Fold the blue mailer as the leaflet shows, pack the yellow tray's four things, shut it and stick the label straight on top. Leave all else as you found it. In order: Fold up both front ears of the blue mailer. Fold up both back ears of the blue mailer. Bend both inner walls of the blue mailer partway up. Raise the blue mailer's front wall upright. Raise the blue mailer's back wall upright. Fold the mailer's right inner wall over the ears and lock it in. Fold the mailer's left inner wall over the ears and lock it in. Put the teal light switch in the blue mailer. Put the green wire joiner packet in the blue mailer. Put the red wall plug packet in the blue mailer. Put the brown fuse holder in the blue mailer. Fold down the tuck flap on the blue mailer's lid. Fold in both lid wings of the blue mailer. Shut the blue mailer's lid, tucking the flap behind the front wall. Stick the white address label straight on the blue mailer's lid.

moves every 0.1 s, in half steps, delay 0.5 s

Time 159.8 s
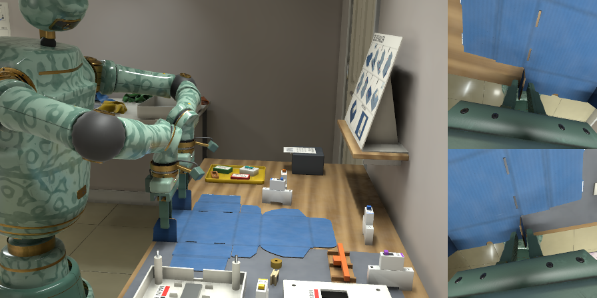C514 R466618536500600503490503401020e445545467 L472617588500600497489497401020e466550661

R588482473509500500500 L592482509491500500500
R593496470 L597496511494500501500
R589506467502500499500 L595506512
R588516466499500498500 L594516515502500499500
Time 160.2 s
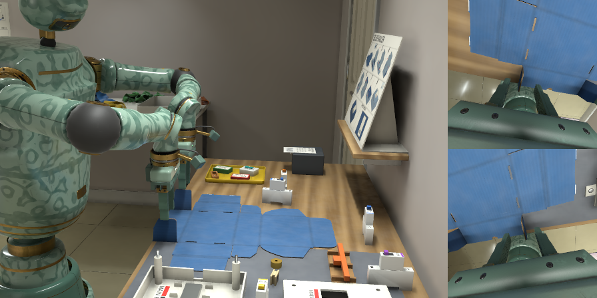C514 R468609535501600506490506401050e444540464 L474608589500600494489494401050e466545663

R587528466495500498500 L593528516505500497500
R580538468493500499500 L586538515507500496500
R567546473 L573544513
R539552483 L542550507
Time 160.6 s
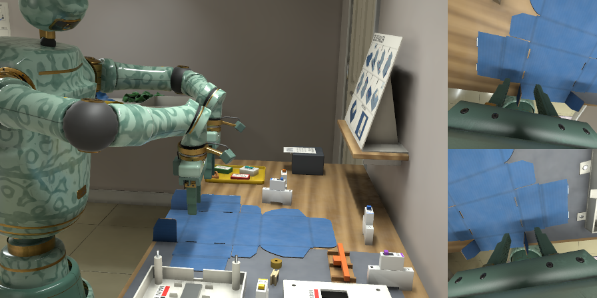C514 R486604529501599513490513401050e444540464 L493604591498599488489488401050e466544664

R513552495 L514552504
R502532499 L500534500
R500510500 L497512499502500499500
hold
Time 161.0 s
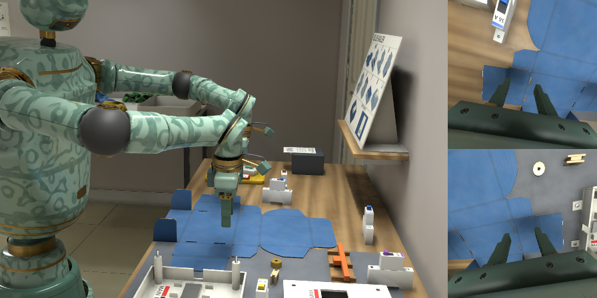C514 R505609521500599510490510401050e449544472 L513609594498599490489490401050e469547655

hold
R498500501
hold
hold
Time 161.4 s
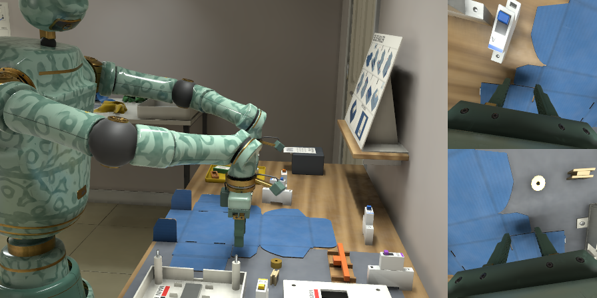C514 R511619519501600509490509401050e450550476 L519619595499600491489491401050e469553651

L498498501
hold
hold
hold
R500512500497500499500 L500512500502500499500
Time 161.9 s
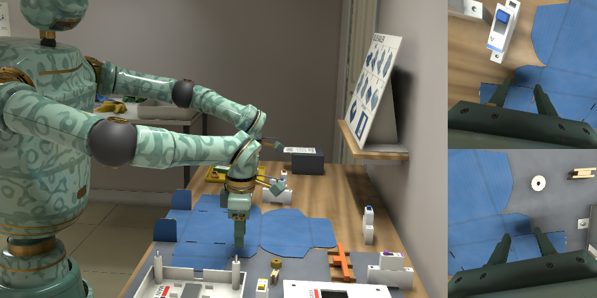C514 R511619519501600509490509401050e450551476 L519619595499600491489491401050e469553650

R503526501496500500500 L499526498
R504532500 L499534498502498499500
R504530498498500501500 L501532497504498498500
R500526500 L500524496
R499520503 L498518496
R500510512 L497510490
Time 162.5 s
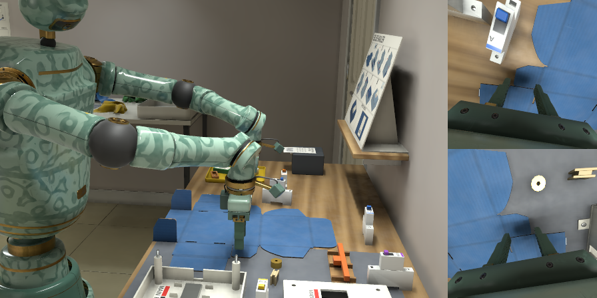C514 R511621519501600508490508401050e450551476 L519621595499600492489492401050e469553650

R501506518 L498504483
R501504518 L498502483
R500502513 L499500489498500501500
R499494510 L499492494
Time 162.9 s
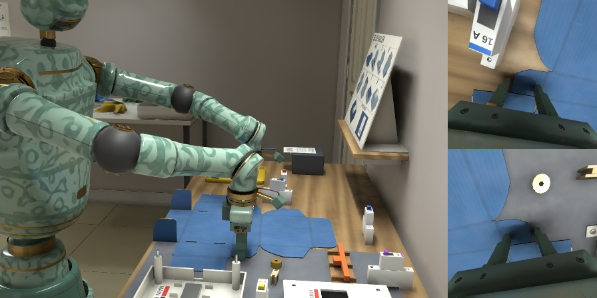C514 R512628519500600507490507401050e451555480 L519627594500600494490494401050e469557647

R500484512 L499482494
R500472513 L499470489
R500464516504498500494 L497464486496500500494
R500462521508498498500 L496462480492500502500
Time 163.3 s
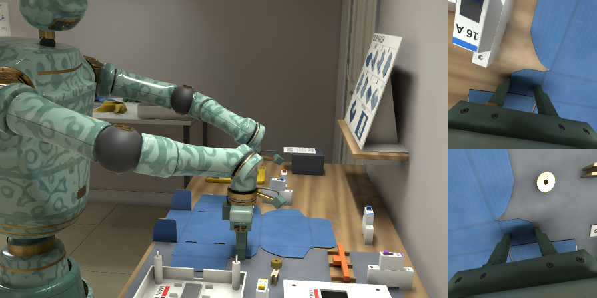C514 R512628521501600505489505401050e451555482 L519628592500600495490495401050e469558645

R501462527511500499485 L495462473488500502482
R500468534513500500500 L495468466485502501500
R502478545516498500486 L492480456485502501487
R503488546518500499500 L493488454485500501500
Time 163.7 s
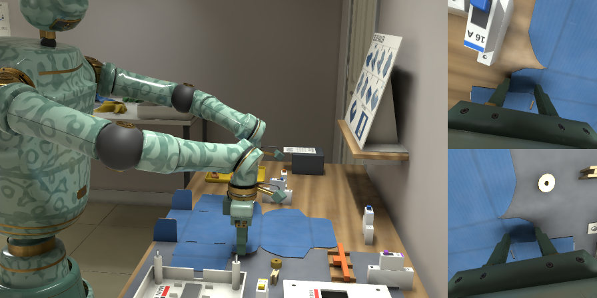C514 R512624522500600506490506401051e452554481 L519624592500600495490495401051e469556646

R504502548518500499495 L495504453484500504495
R503514551520500498500 L494516451480500504500
R503526551522500499500 L494526451477500504500
R503540544521500500500 L495540457479500503500
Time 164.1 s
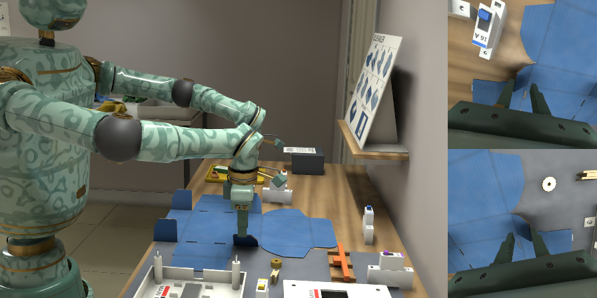C514 R512615525502599510490510401022e452550480 L518615589500599489490489401022e470552647

R500552534518500499500 L495550466483500502500
R502542533517500498500 L499540469485500501500
R500534525512500498500 L496534475488500500500
R499526514 L495526487
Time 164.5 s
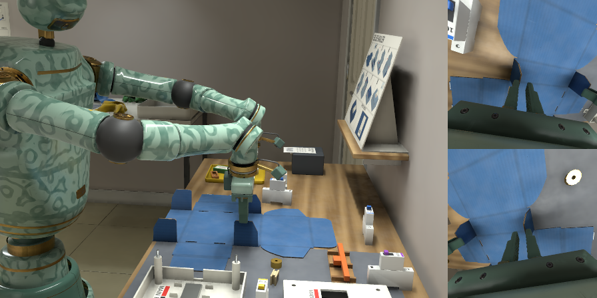C514 R513613536504597524490524403015e453550482 L517612578498597476490476403015e470553644

R499518507 L499516494
L499506498498500501500
hold
L499504498
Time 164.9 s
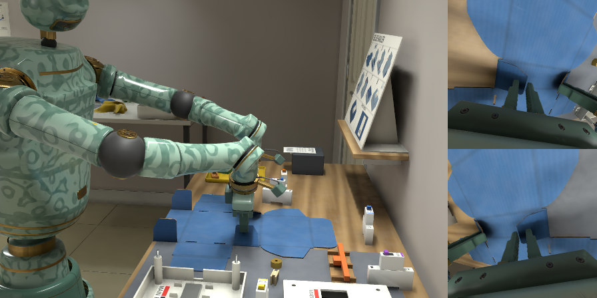C514 R514622543504593536490536407016e452558484 L517622570496593465490464407016e469560642

hold
R500500500 L497500499
R498480492498500501500 L499480507503500501500
R497454481494500501500 L502454520506500499500
